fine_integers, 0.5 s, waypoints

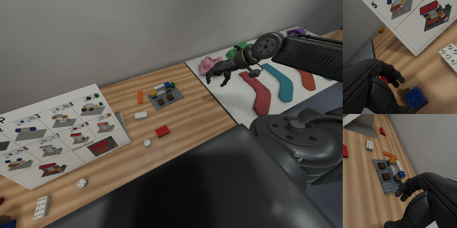R 360 -372 193, 0 0 -100, 77 64 0, 44, tips 13 10 104, 20 67 105, 5 67 105, -8 34 56, -18 33 50. L 238 552 56, 0 0 -100, -100 0 0, 44, tips 12 -11 105, 20 -67 106, 5 -67 105, -8 -34 56, -18 -32 50. Base. Camera 110 -30 559, 45 -23 -86, -45 -90 0
35992,-37247,19263,13338,28424,-17,4425,1274,1046,10422,2006,6721,10546,544,6741,10538,-803,3411,5578,-1753,3310,5020,23775,55159,5595,22135,-22240,-4,4374,1213,-1086,10463,1973,-6717,10585,502,-6724,10526,-836,-3357,5585,-1822,-3235,5045,0,0,0

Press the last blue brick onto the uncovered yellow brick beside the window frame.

35982,-37236,19261,13347,28431,-22,4431,1280,1018,10420,2026,6817,10545,539,6804,10534,-805,3411,5582,-1735,3312,5032,23867,54947,2045,22286,-22199,-51,4390,1222,-1072,10463,1969,-6669,10580,499,-6729,10523,-818,-3367,5629,-1805,-3234,5054,-2,-3,1
